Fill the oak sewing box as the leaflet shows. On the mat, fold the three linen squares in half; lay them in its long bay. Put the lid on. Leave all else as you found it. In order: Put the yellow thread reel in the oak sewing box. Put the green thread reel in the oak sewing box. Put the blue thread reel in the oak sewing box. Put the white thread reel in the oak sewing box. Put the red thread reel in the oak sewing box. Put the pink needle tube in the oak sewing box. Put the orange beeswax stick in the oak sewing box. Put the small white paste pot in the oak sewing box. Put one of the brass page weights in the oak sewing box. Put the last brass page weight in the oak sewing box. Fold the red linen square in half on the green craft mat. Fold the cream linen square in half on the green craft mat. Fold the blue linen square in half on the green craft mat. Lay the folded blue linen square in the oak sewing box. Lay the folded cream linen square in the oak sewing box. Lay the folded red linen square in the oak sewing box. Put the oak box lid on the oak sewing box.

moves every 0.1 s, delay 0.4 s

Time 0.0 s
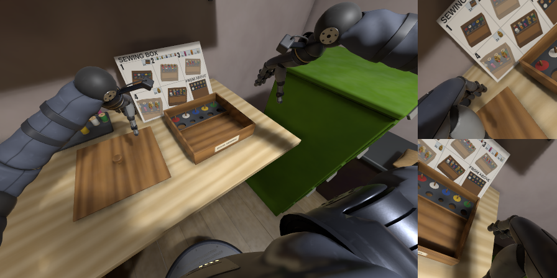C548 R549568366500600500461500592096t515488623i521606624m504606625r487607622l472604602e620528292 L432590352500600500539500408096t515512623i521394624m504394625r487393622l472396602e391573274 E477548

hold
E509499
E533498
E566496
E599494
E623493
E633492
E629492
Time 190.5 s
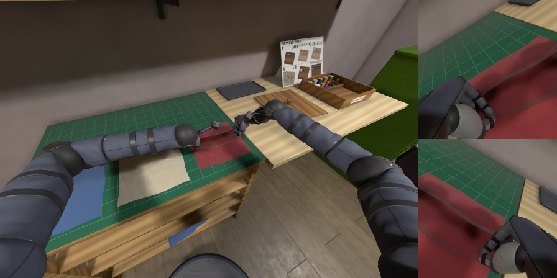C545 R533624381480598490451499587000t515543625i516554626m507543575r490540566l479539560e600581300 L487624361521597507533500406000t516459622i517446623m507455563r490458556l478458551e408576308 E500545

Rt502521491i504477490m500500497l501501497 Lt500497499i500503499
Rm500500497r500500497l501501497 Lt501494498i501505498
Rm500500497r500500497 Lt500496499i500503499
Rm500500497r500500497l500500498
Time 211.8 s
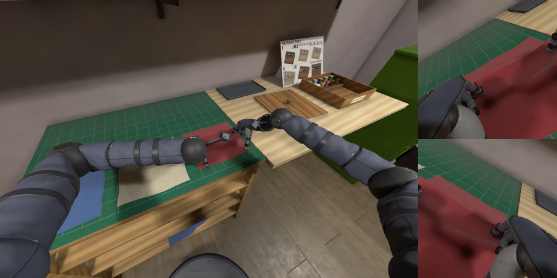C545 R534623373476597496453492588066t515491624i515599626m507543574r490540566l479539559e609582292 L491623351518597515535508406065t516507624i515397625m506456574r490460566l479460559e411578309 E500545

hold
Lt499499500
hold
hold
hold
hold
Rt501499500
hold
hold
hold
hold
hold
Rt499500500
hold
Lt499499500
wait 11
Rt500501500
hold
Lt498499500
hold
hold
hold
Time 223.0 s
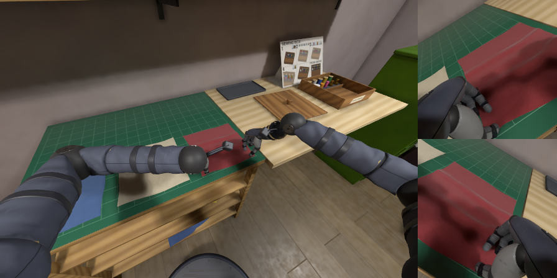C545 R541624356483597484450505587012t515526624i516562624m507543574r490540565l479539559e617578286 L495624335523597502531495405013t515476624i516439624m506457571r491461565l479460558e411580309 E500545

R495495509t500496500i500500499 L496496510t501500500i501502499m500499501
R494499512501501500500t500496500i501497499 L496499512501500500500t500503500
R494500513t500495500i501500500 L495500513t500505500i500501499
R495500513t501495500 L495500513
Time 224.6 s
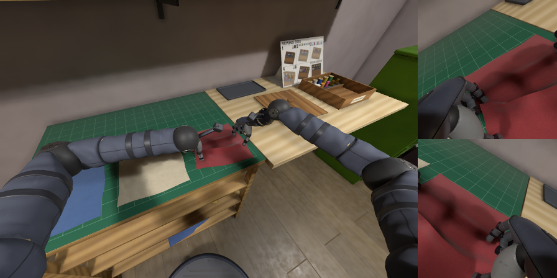C545 R533621373482597486450504586039t515510624i515584626m507544575r490540566l479539560e606579297 L489620352523597504533496406039t514490625i515417625m506456574r491460566l479461560e407576308 E500545

R499500502 L499500502
hold
hold
hold
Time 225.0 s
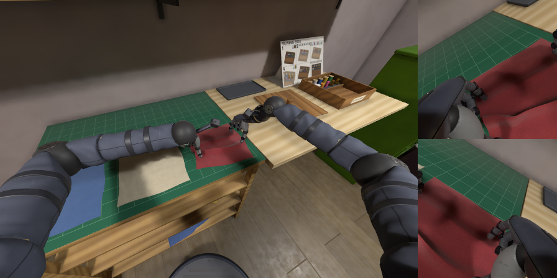C545 R531620377482597486450503586047t515504624i515590626m507544575r490540566l479539560e601579300 L487620358523597504533497406047t515496625i515410625m506456574r491460566l479461560e406576308 E500545

hold
R501501500
hold
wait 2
R500495500t500501500i500499500 L500496500i500502500
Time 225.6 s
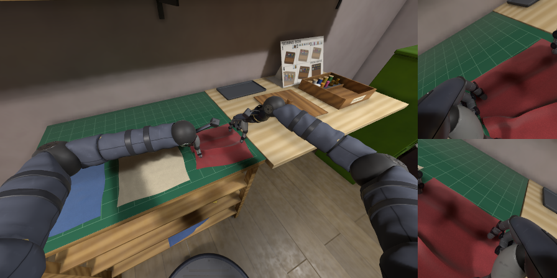C545 R531620378481597486450502587048t515504624i515590626m507544575r490540566l479539560e601579300 L487620358523597505533497406048t515496625i515410625m506456574r491460566l479461560e406576308 E500545

R500491500t501507500i501494500m500500498r500500499l500500499 L500491500t501494500i501507500m500500498r499500499l500499499
R500488500t500504500i500496500m499500500r500500501l501500500 L500488500t500497500i500505500m500501500r499500500l500499500
R500490498t500504500i500496500 L501490498t500497500i500505500
R503493493t500501500i500499500m500500501r500500501 L503494491t500497500i500503500m500500501r500500501
R506497487t500506500i500494500m500500499r500500498l500500499 L505497482499500500500i500505500
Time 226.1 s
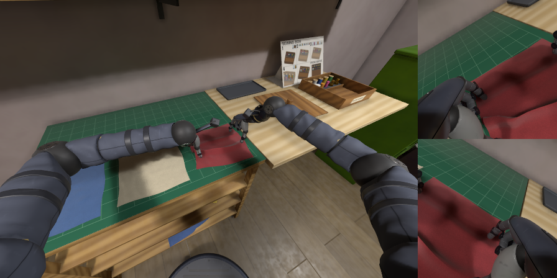C545 R531620378481597486450503587048t515504624i515590626m507544575r490540566l479539560e601579300 L487620358523597505533497406048t515496625i515410625m506456574r491460566l479461560e406575308 E500545

R508499483t500499500i500500499m501500500r500500499l499500500 L506499478498500500500t500497500l501501500e501499501
R508500482t500505500i500494500m500500499r500500499l500500499 L506500477t500497500i500505500e501499501
R507500483499500499500t500502500i500498500m500500501r500500501l500500501 L506500478498500500500t500497500e501501501
R507499483t500504500i500495500m499500500l501500500 L506500477498501499500t500493500i500505500e502502500
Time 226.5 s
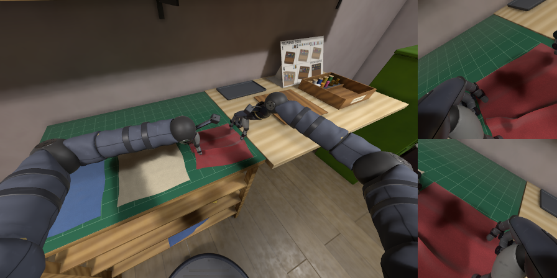C545 R532616377481597487450502587041t515509624i515585626m506544574r490540566l479539560e602577300 L487616356523597505533497406040t515492625i515417625m506457574r490460566l478460559e406574308 E500545

R507500483t501510499i501489499m500500498r500500498l500500498 L506500477498501499500t500497500r500500499
R508499483t501500500i500499500m501500500r500500501l501500500 L505501479t501491499i501510499m500500498r500500498l500499498
R508500482t500505500i500495500m501500500r500500499l500500499 L503505487t500496500i500501500m499500500r500500499l500499500
R508499483t499498500i499502500m500500501r500500501l500500501 L501508496499500500500t500493499i500505499m500500499
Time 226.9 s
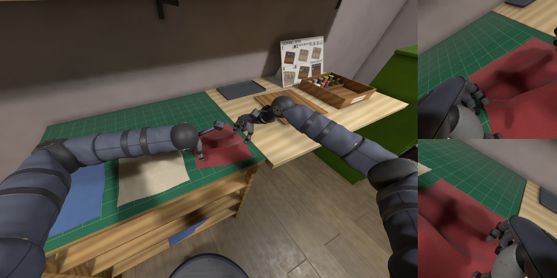C545 R535616369482597486450503587034t515513625i515580625m506544574r490540565l479539559e608577295 L489615347523597503533495406034t515488625i515423625m506456574r490460566l479461560e407574309 E500545

R507500483t500501500 L500510500t499500500i499496500m500500501r500500501l500500501
R507500483i500501500r500500501 L500511500t500501500
R507499483t500505500i500495500r500501500 L500511500
R507499484t500502500i500499500 L500510500
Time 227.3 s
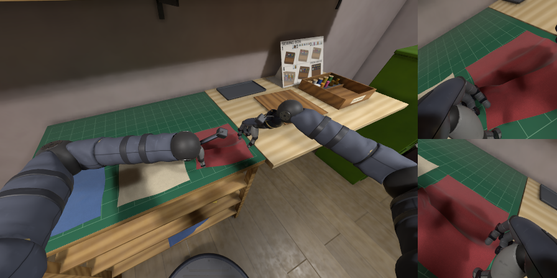C545 R538616362482597486450503587028t516517624i515575625m507543574r490540565l479539559e613577290 L491616338524597501532493405023t515481624i516430625m506456573r490460565l479461558e408576309 E500545

R504501490t500505500i500497500 L500507500
R501503497t500499500i500502500r500500501 L500505500
R500504500 L500503500
R500505500 L500503500
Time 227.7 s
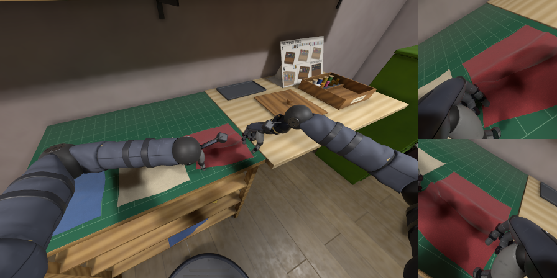C545 R542615354482597486450503587023t515520624i515573625m506544574r490540566l478539559e620576283 L492621338524597500532492406024t515480624i515426625m506456574r490460566l478461559e408579308 E500545

R500504500 L501503497
R500504500 L503502495i500499501
R500504500 L504502494
R500504500e501498500 L504503493
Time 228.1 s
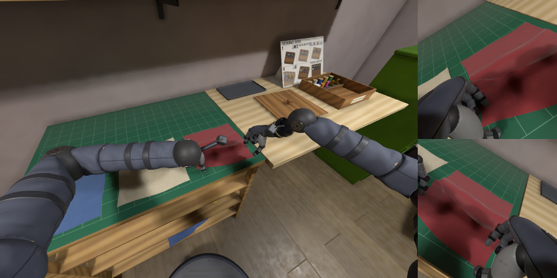C545 R542616352482597486450504587023t515520624i515574625m506544574r490541566l478539559e620576282 L492623338524597500532492406024t515481624i515426625m506456574r490460566l478461559e408579307 E500545

R500504500 L505503493
R501504501 L505503492i501506500
R501504500 L505504492i501508499
R500504500 L505504492i501509499e504499502
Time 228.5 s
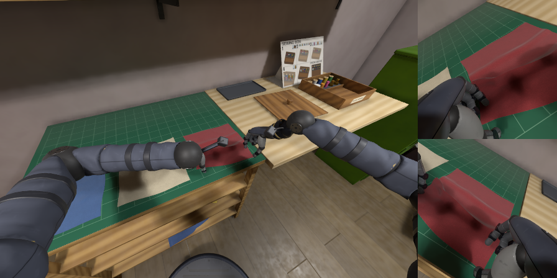C545 R542618352482597486450504587024t515519624i515574625m506544574r490541566l478539559e620577282 L492623337524597501532493406026t515481624i514423626m506456574r490460566l478461559e409580308 E500545

R500504500 L506503492i501510499
R500504500 L505503492i501510499
R500504500 L504503493
R500504500 L504503493
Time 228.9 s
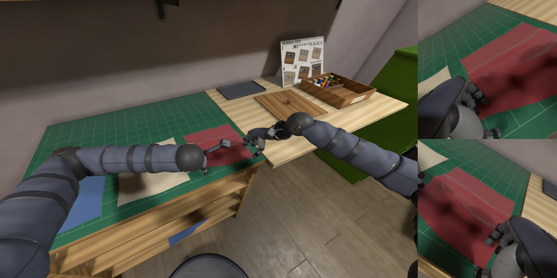C545 R542620352482597486450504587024t515519624i515574625m506544574r490541566l478539559e620576282 L494623335523597502532494406028t515481624i514420626m506456574r490460566l478461559e410581308 E500545

hold
hold
hold
R501501498501501500500 L501503497500500500500
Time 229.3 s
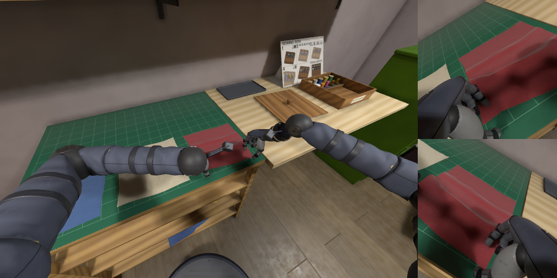C545 R542622352482597486450504587024t515519624i515574625m506544574r490541566l478539559e620577281 L496623332524597501532493406025t515481624i515426625m506456574r490460566l478461559e412580309 E500545

R502502496502501501500 L501503497501500501500
R502502495 L502504498501500501500
R502502495502500501500 L502504498501500501500
R501503497 L501504498502500501500i501504500
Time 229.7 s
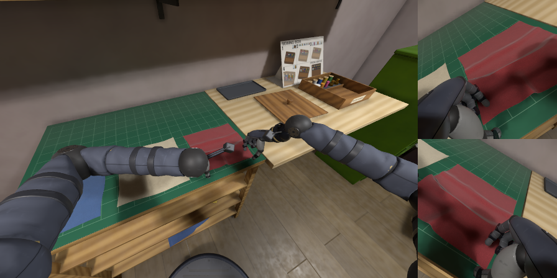C545 R542622352482597486450503587024t515519624i515574625m506544574r490541566l478539559e620577281 L496623332524597501532493406025t515481624i515426625m506456574r490460566l478461559e412581309 E500545

R501504499 L501504498502500501500
R500503500 L501504499
R500503501 L501505499501499500500
Li500502500
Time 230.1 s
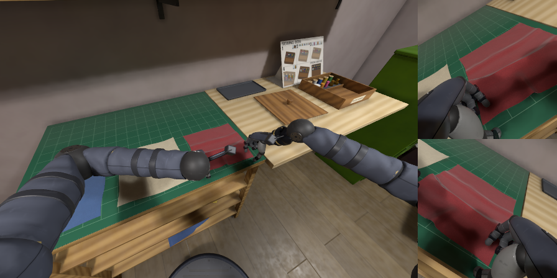C545 R543623350481598489451500587024t515519624i515574625m506544574r490541566l478539559e622577279 L496623332522597505533497406025t515481624i515427625m506456574r490460566l478461559e413581309 E500545

L500505500500500501500i499499500
Li499497500
Li499496500
Li499499500
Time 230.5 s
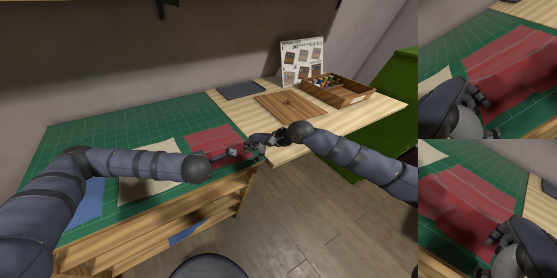C545 R543624350481598489451500587025t515519624i515574625m506544574r490541566l478539559e622578279 L496624332521597508534500406022t515480624i516430625m506456574r490460566l478461559e414581310 E500545

R500503501t500505500i500496500r500500499 Lt500496500i500504500m500500499r500500499
R499503502t500510499i501491499m500500497r500500497l501501498 L500504502t501491499i501510499m500500497r500500497l500500498
R499503503t501517497i502485497 L499505503t501485497i502516496l501500497
R498503503t501518496i502486497m500500497r500500497l501501497 L499505504t501480496i502519495m500500497r500500497
R498503504t501517496i501488497m500500497r500500497 L498504505t502479495m500500497r500500497l501499498
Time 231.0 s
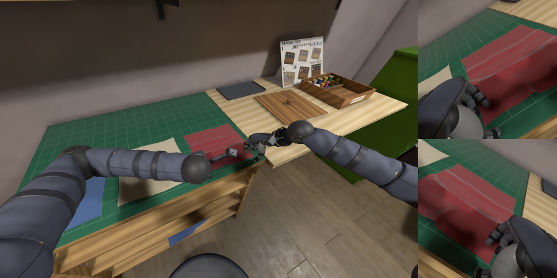C545 R543624350481598489451500587025t515519624i515574625m506544574r490541566l478539559e622578279 L496624332521597508534500406023t515480624i515428625m506456574r490460566l478461559e414581310 E500545

R498501504t500506499i500496499m500500497r500500497l500500498 L498504505t501488498i500503500m500500497r500500497l501499498
R499500503t500504500i500497500m500500497r500500497l500500498 L498502504t500496500i500500501m500500497r500500497l500500498
R499500502t499500501i499500501m500500497r500500497l500500498 Lt499509504i498488504m500500505r500500505l500501504
R499500502t500502500i500498500m500500497l500501498 L499502503t499507503i499493503r500500505
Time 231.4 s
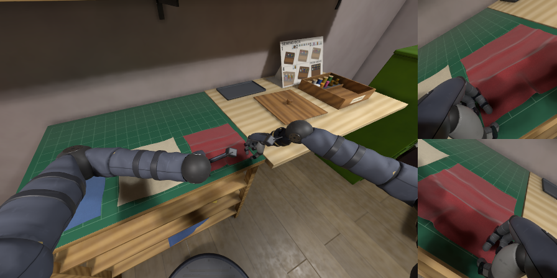C545 R542624351481598489451500587000t517536621i517557622m506543570r490541562l479540556e621578279 L496624332521598507533500406000t516465621i517447621m506456570r490460562l479460556e414581310 E500545

R499501503t499500501i499500501m500500497r500501497l500501498 L499502503t498508503i498491503r500499505
R499501503l500501498 L499503503t499502501i499499501r500499501l500500501
R499501502t499496503i499506503m500500509r500499508l500498507 L499503503t500496499i501505499m500500498r500499498l500500498
R499501502t499499502i499503502 L498504503t501488496i502513496m500500497r500500497
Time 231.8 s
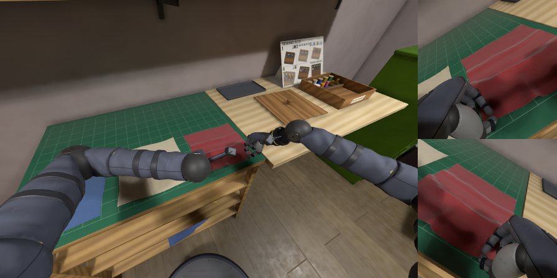C545 R542624352481598489451500587000t516539622i517555622m506544566r490541559l479540554e621579280 L496624334521597508534500406000t516464622i516441624m507457572r490460564l479461558e413581310 E500545

R499502503t499500502i500501502 L498504504t501483494i503515494m500500497r500500497l501500497
R499503503t499503501i500498501 Lt501484495m500500497r500500497l501499497
R499503503t499505500i500496500 L498502504m500500497r500500497
R499504503t499507500i500495500 L498502504i501508497m500500497r500500497l500500498
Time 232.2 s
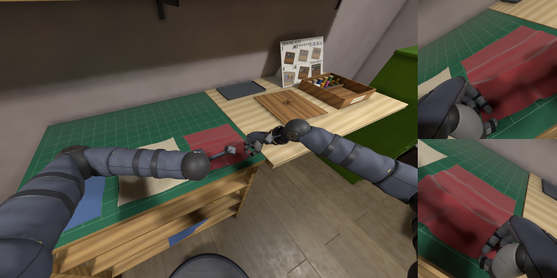C545 R542624353481598489451500587000t516538623i516557624m507543569r490540562l479539556e620579281 L496624334521597508533500406000t516465623i516443624m507456573r490459564l479461558e413581310 E500545

R498504503t500509499i501495500 L498502505t501488496i501509497m500500497r500500497l500500498
R498504503t500511498i501495499 L498502505t498502503i498494504m500500506r500500506l500501505
R498505504t500511498i501494499 L498502505i499496503
Rt500509497l501500499 L498503503t499500502i499499502
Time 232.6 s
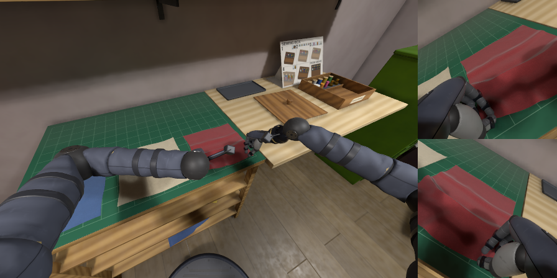C545 R541624354481598489451500587000t516536626i516555626m507544574r490540566l478539560e619579282 L495624335521598508533500406000t516459622i518449622m507456568r490460560l479460555e413581310 E500545

Rt501517494i502489496m500500498r500501498l501500498 Lt499496500i500503500
Rt501526491i503481492m500500497r500500497l501500497 Lt499494500i500504500
Rt502526490i504479490m500500497 Li501505499
Rm500500497r500500497l501500497 Lt499493499i501505499
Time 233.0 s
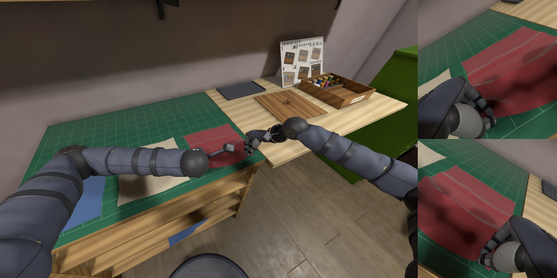C545 R541624355481598489451500587000t516538627i517551625m507544574r490540566l478539560e619579283 L495624337521597508534500406000t516461624i516445625m507457573r490460565l479461559e412581310 E500545

Rt502526490i503479490m500500497r500500497
R500501502m500500497r500500497l500500498 L500501502500500500500t500487495i502512496m500500498r500500498l500500498
Rm500500497r500500497l500500498 Lt501479491i504520492m500500497r500500497
Rm500500497l500500498 Lt501476490i504522490m500500497l501500497
